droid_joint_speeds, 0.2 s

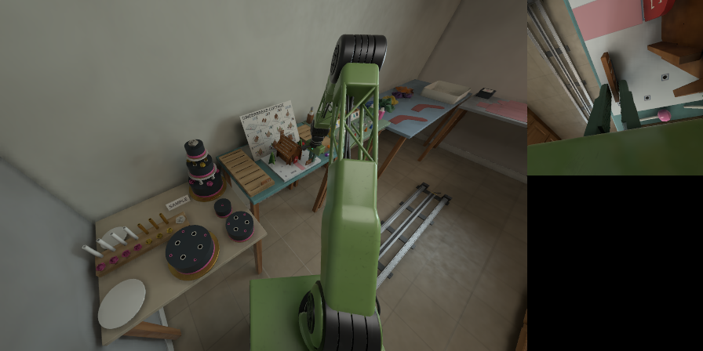R joints 12 50 100 0 30 -134, 867 -178 881, 0 0 -100, 85 53 0, 15. Torso joints 710. Base. Camera 21 189 1633, 70 -5 -71, -7 -100 0

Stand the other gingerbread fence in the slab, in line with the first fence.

[0.00, -0.03, -0.01, 0.00, 0.04, 0.00, 0.86, 0.000, 0.000, 0.000, 0.00]
